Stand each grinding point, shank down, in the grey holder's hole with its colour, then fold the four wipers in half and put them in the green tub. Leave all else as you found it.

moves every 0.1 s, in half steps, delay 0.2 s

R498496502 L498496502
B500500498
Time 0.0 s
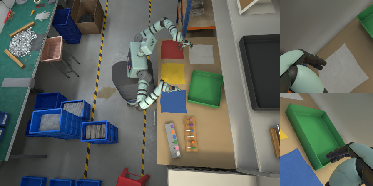C566 R530847396500600500599500510081t513490603i518589604m503590605e454844364 L567834500500600500401500490081t513510603i518411604m503410605e518811565

B500500492
L496498502 B500500483
B500500474
B500500466
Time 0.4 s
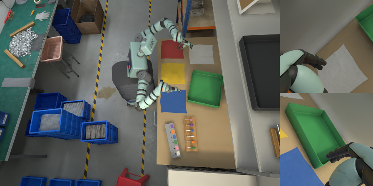C566 R528847394500600500600500508081t513490603i518589604m503590605e450844363 L567834496500600500400500492081t513510603i518411604m503410605e519811563

B500500459
B500500452
B500500446
B500500440
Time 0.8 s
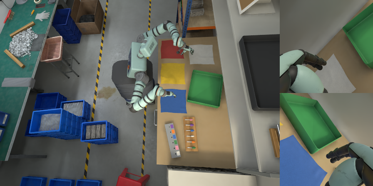C566 R515847382500600500600500495081t513490603i518589604m503590605e434844361 L566834479500600500400500505081t513510603i518411604m503410605e527811550

B500500434
B500500430
B500500426
B500500423
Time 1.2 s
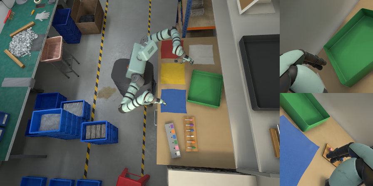C566 R491847366500600500597500475081t513490603i518589604m503590605e408844362 L561834451500600500403500525081t513510603i518411604m503410605e537811529

B500500421
B500500420
B500500420
B500500421
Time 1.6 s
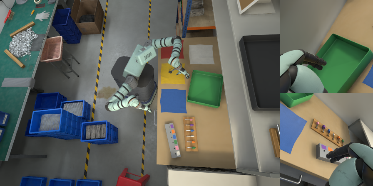C566 R458847354500600500588500452081t513490603i518589604m503590605e377844370 L546834419500600500412500547081t513510603i518411604m503410605e543811500

B500500422
B500500424
B500500428
R500496504 B500500432
